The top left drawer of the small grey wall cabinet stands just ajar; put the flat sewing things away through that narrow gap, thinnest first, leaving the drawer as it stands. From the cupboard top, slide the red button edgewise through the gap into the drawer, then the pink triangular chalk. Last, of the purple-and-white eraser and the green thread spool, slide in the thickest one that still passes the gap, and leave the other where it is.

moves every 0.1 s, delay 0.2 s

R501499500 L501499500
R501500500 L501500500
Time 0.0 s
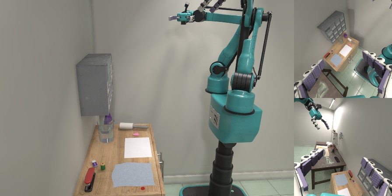C519 R551504629468507406405501532116e660507630 L567495534445573540561503579116e646501584

R501504500e500505500 L502504501e500505500
R502510501e500512500 L502510501e500512500
R502517501e500519500 L502517501e500519500
R502523501e500524500 L501523500e500524500
R501528500e500526500 L501528500e501527502
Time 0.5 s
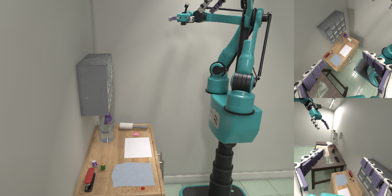C519 R551505629468507406405502532116e661508630 L567496534445573540561503579116e647503584

R501531500e500527500 L501531500e502528503
R501529500e500527500 L502529501e501528503
R501527501e500527500 L502527501e501527501
R501526501e500527500 L502525500e500527500
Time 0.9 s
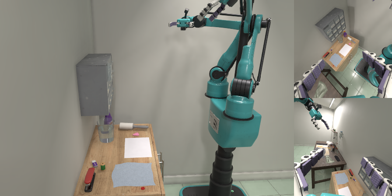C519 R551514629468507406405502532116e661516630 L567506534445573540561503579116e647511584

R501526500e500527500 L501526500e500527500
R501525500e500527500 L501525500e500527499
R502525500e500527500 L501526500e500527500
R502526501e500527500 L501526500e500527500
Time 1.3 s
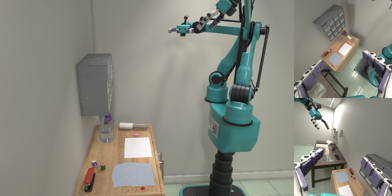C519 R551523629468507405405502532116e660525630 L567514534445573540561503579116e647520585

R502525501e500527500 L501525500e500527500
R501526500e500527500 L501525501e500527500
R501525500e500527500 L501525501e500527500
R501526500e500527500 L502526501e500527501
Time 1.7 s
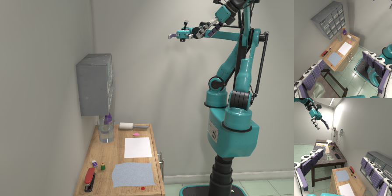C519 R552533629468507406405502532116e661534630 L567524534445573540561503579116e647529585

R501525501e500527500 L502525500e500527500
R501525501e500527500 L502525500e500527500
R501526500e500527500 L501526500e500527500
R501526500e500527500 L501526500e500527500
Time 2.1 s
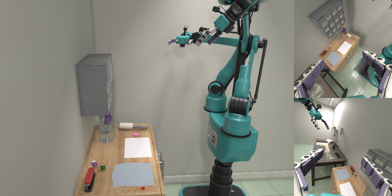C519 R551541629468507406405502532116e661543630 L567532534445573540561503579116e647538585

R502525500e501527500 L501525500e500527500
R502523500e500527500 L501522500e499527498
R502518500e500526500 L501518501e498525496
R501512500e500519500 L501512501e498518497
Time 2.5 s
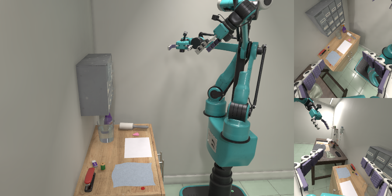C519 R551551629468507406405502532116e661552630 L567542534445573540561503579116e647547585

hold
hold
L502500500
hold
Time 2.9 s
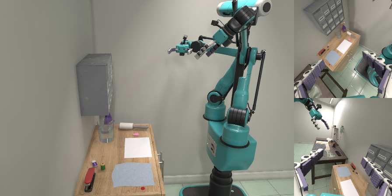C519 R551556629468507406405502532116e661559630 L567547534445573540561503579116e646554583

hold
hold
L496507498500500499497
L489516495500500498491
L480531491500499497500
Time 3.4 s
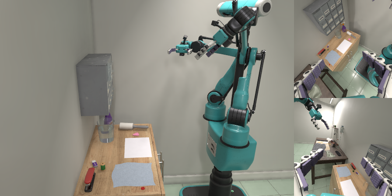C519 R551556629468507406405502532116e660559630 L567547534445573540561503579116e646554583

L472542487500498496489
L467550484499496495500
L464554483499495494493
L462555483499494494500
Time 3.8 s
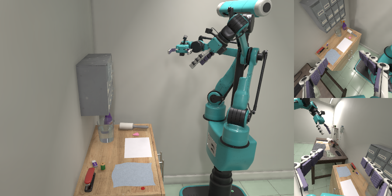C519 R552556629468507406405502532116e661559630 L562556531447575540561501580101e648554583

L462556482499494495493
L462556482498493495500
L462556482498492495493
L462556482498491495500
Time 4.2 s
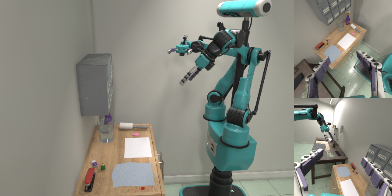C519 R551556629468507406405502532116e661559630 L549575526450579536556497583088e648553578

L462556482498491496493
L462556482498490496500
L462556482498490496493
L462556482498489496500
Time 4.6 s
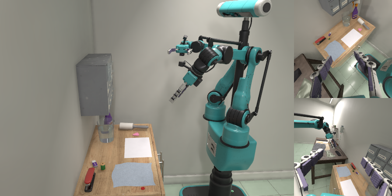C519 R551556629468507406405502532116e661559630 L534596519452582530547496588074e645552572

L462556482498489496493
L462556482498488497500
L462556482498488497493
L462556481498488497500
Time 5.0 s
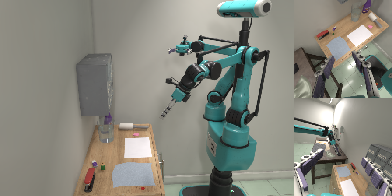C519 R551556629468507406405502532116e661559630 L523613514453585524538495593061e637550565

L463556481498488497494
L465557481498487497500
L467558481498486497495
L470559480498485498500
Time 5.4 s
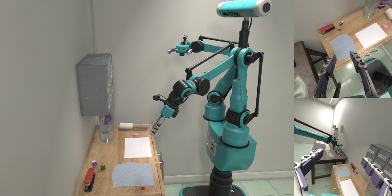C519 R551556629468507406405502532116e661559630 L508635507453587515523495597048e624551556

L473560479498485498497
L479562477498484498500
L486563476498483498500
L495563476498482498500
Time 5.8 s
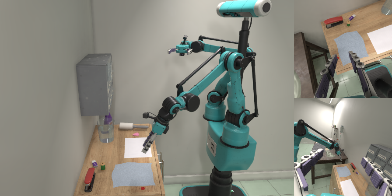C519 R551556629468507406405502532116e661559630 L497656500454589506506497600040e610555547

L503562476498482498500
L506559479498484499500
L505554484498487499500
L502544490499491499500
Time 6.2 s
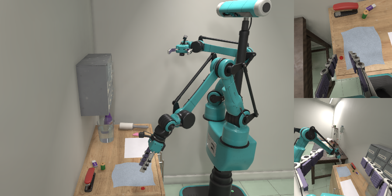C519 R551556628468507406405502532116e661559630 L495675493455589497489498599040e597562540

L500533495
L500519498
hold
hold
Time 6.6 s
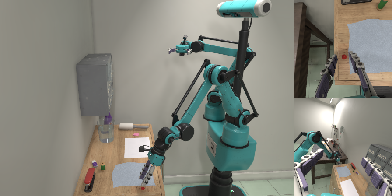C519 R551556628468507406405502532116e661559630 L496693488457590490476499597040e588569534

hold
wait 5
L501497501
hold
L502497501
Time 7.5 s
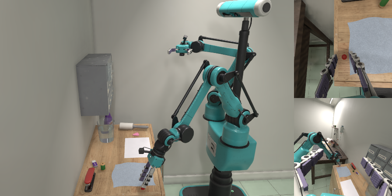C519 R551556628468507406405502532116e661559630 L496694488457590490476500597040e586571533

L501497501
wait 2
L501498501
L501499501
L501501501
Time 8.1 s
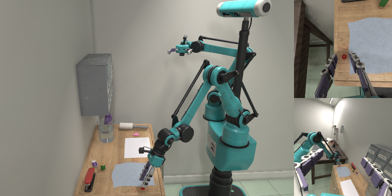C519 R551556628468507406405502532116e661559630 L496694488457590490476500597040e587570534

L500504501
L499505501
L499506500
L499505500
L500505500
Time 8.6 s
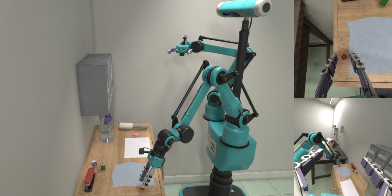C519 R551556628468507406405502532116e661559630 L496695489457590490476500597040e586571533

L500505501
L500506501
L500506501499499500500
L500506500
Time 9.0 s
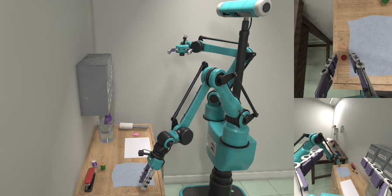C519 R551556628468507406405502532116e661559630 L495697488457590490476500597040e584573532

L500505500
L501504501500500500500
L501503501
L501502501
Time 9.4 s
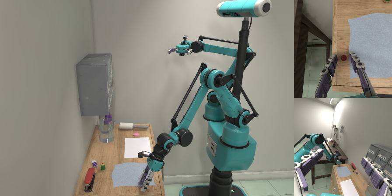C519 R551556628468507406405502532116e661559630 L495700488457590489475500597040e583574532

L501498500
hold
hold
hold
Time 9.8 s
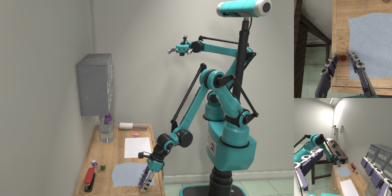C519 R552556629468507406405502532116e661559630 L495701489457590489476500597040e582575531

hold
hold
L500498501500500500475
hold
hold
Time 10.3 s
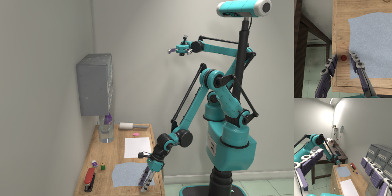C519 R551556628468507406405502532116e661559630 L495700488457590489476500597040e582574531

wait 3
L501498501500500500493
L501498501500500500504
hold
hold
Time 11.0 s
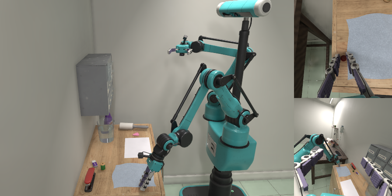C519 R551556628468507406405502532116e661559630 L495700489457590489476500597020e582574531

hold
L501498500
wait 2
L502489501
L503478502
L502463507500501503500
L500452513499503506500
L495444522499506512500
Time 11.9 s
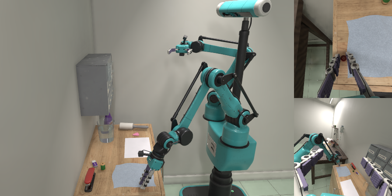C519 R551556628468507406405502532116e661559630 L495697489458590489476500597021e584573532

L490440530498508516500
L487437535498509519500
L485436537498509521500
L485436537497509521500
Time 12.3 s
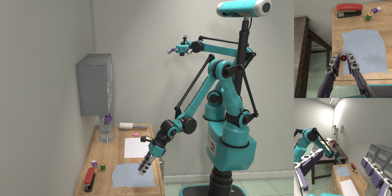C519 R551556628468507405405502532116e661559630 L494682494448585491481499598021e594564539

L485436538497508521500
L485436537497508521500
L485436538497507521500
L485436537497507521500
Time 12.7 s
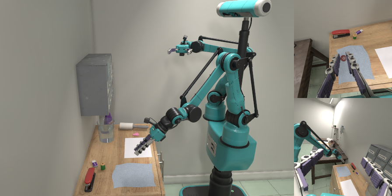C519 R551556628468507405405502532116e661559630 L489661506430572495491498600021e606556548

L486436537497506520500
L486436537497505520500
L486435537498504520500
L486435537498504519500
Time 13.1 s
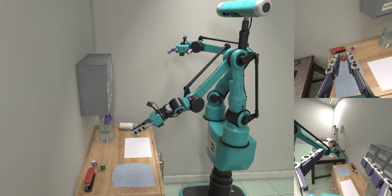C519 R551556629468507405405502532116e661559630 L484640518416554499499501600021e617552555

L486435537498503518500
L486436538498503518500
L486436537499502517500
L486436537499502516500
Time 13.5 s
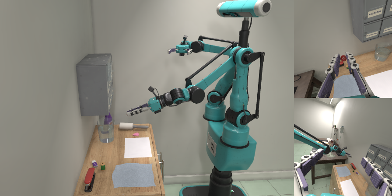C519 R551556629468507405405502532116e661559630 L478617532406534501503504600021e627551560

L486436537500501515500
L487436537500500515500
L487436537501500514500
L487436538501499512500
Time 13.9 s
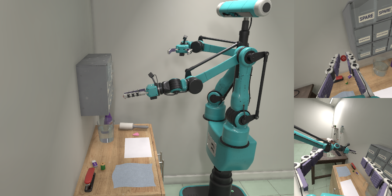C519 R551556629468507405405502532116e661559630 L474597544402518503504505600021e633550562

L487436538501499511500
L486436538501498510500
L486437538502498509500
L483442539502497507500
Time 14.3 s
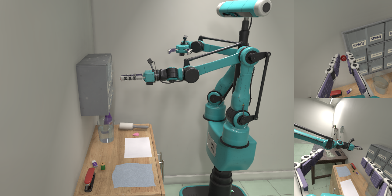C519 R551556629468507405405502532116e661559630 L469576556400506501502504600021e637550563

L479449539502496506500
L472465537502495504500
L467481530502495503500
L467495519
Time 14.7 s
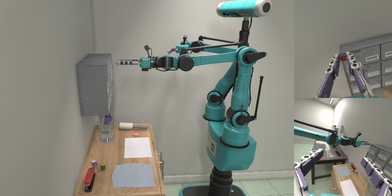C519 R552556629468507406405502532116e661559630 L463558567400498498498502600021e634550563

L473502510501498501500
L484503503
hold
hold
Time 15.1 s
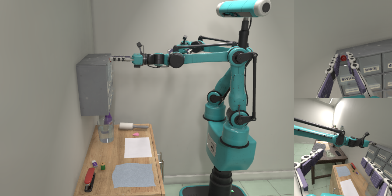C519 R551556629468507406405502532116e661559630 L452556574400496494494501600021e623551564

L501498500
hold
hold
hold
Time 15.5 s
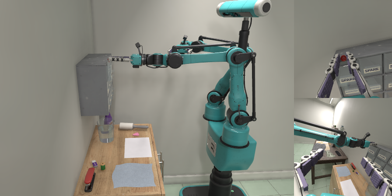C519 R552556629468507406405502532116e661559630 L451556574400496494494500600021e621551564

hold
hold
hold
L502499498
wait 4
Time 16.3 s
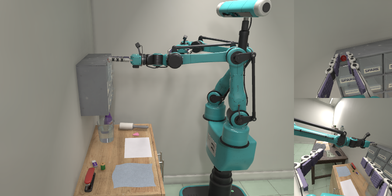C519 R551556629468507406405502532116e661559630 L451556574400497494494500600021e621551564

L502503500
L502508500
L501511500
L501510500
L501506499
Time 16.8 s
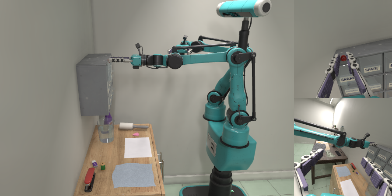C519 R551556629468507406405502532116e661559630 L451557573400497494494500600021e621551564

hold
hold
hold
hold
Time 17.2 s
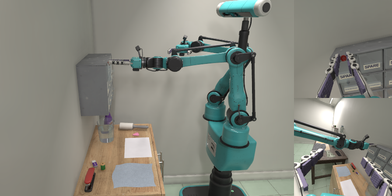C519 R551556629468507406405502532116e661559630 L451561573400496494494500600021e621551564

L501499500501499500514
L501499500501499500512
hold
hold
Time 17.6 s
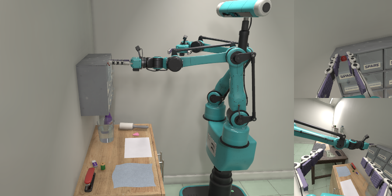C519 R551556629468507406405502532116e661559630 L451561573400497493493500600030e621551564

hold
hold
hold
hold
